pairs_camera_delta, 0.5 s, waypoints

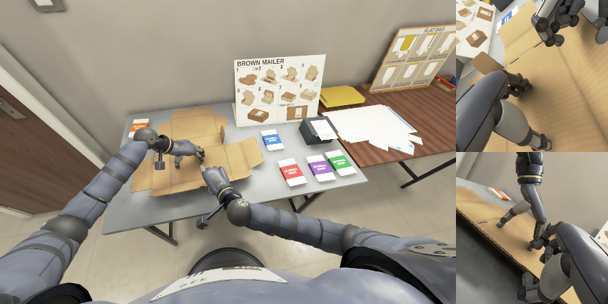R -80 105 647, -28 15 95, -43 -90 2, 26, tips 17 18 106, 16 76 107, 6 43 74, -10 40 66, -21 39 59. L -162 48 724, -1 57 82, -93 30 -22, 90, tips 14 4 125, 20 -99 125, 2 -103 124, -12 -100 122, -27 -98 105. Base. Head -6 54. Camera 628, 0 -59 -81

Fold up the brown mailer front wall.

R: position x=-1 y=-27 z=+5 rotation rx=-9.1 ry=+4.2 rz=+6.8 grip=-1 thumb thumb_x=-2 thumb_y=+1 thumb_z=-1 index index_x=+0 index_y=+0 index_z=+1 middle middle_x=+0 middle_y=+0 middle_z=+0 ring ring_x=+0 ring_y=+0 ring_z=+0 little little_x=+0 little_y=+0 little_z=+0 | L: position x=-1 y=+14 z=+10 rotation rx=-2.0 ry=-1.0 rz=+1.7 grip=-1 thumb thumb_x=+1 thumb_y=+0 thumb_z=+0 index index_x=+1 index_y=+0 index_z=+0 middle middle_x=+3 middle_y=+3 middle_z=+2 ring ring_x=+0 ring_y=+0 ring_z=+0 little little_x=+0 little_y=-2 little_z=+0 | base forward=+0 left=+0 turn_left=+0.0 | head pan=+0.2 tilt=+0.0
